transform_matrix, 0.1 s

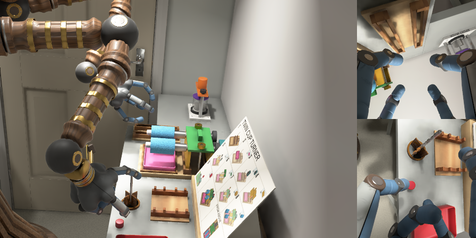R 546 -394 87, 38 43 -82, 76 -65 0, 45, tips 0 -32 179, 109 0 179, 0 32 179, 26 0 113. L 608 198 129, 82 19 -54, -40 86 -31, 76, tips 0 48 178, 48 0 178, 0 -48 178, -47 0 179. Base. Camera 635 -1332 826, 7 90 -43, 100 -3 9
right matrix: 0.532 0.759 0.375 0.546 0.622 -0.651 0.435 -0.394 0.574 0.002 -0.819 0.087; gripper: 0.045; thumb: 0.000 -0.032 0.179; index: 0.109 0.000 0.179; middle: 0.000 0.032 0.179; ring: 0.026 0.000 0.113
left matrix: -0.412 -0.403 0.817 0.608 -0.469 0.863 0.189 0.198 -0.782 -0.305 -0.544 0.129; gripper: 0.076; thumb: 0.000 0.048 0.178; index: 0.048 0.000 0.178; middle: 0.000 -0.048 0.178; ring: -0.047 0.000 0.179
base: 0.000 0.000 0.000

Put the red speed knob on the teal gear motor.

right matrix: 0.532 0.759 0.375 0.548 0.622 -0.651 0.436 -0.391 0.575 0.001 -0.818 0.079
left matrix: -0.412 -0.403 0.817 0.608 -0.469 0.863 0.189 0.198 -0.781 -0.306 -0.544 0.129; thumb: 0.000 0.047 0.178; index: 0.048 0.001 0.178; ring: -0.048 0.000 0.179
